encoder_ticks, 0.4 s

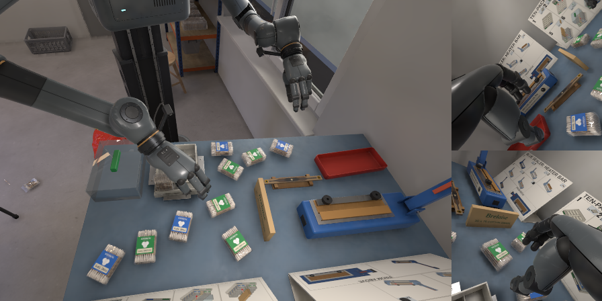R joints 57 64 -89 107 6 -31 93, 607 -110 117, 20 17 -96, 93 29 24, 59, tips 16 9 124, 27 85 125, 6 85 125, -13 40 66. L joints -10 45 -6 129 29 -47 1, 541 284 189, 43 6 -90, -81 46 -36, 62, tips 17 -8 124, 27 -86 125, 6 -86 125, -13 -40 67. Torso joints 774. Camera 869 -224 617, -49 39 -78, 53 84 8
2699,2778,1035,3263,2117,1696,3104,59,16,9,124,27,85,125,6,85,125,-13,40,66,1937,2556,1976,3519,2375,1511,2058,62,17,-8,124,27,-86,125,6,-86,125,-13,-40,67,774

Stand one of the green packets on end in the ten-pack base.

2668,2718,1082,3182,2207,1720,3187,59,17,9,124,27,85,125,6,85,125,-13,40,66,2000,2561,2005,3456,2540,1439,2127,62,17,-7,124,27,-87,125,6,-86,125,-13,-40,67,774
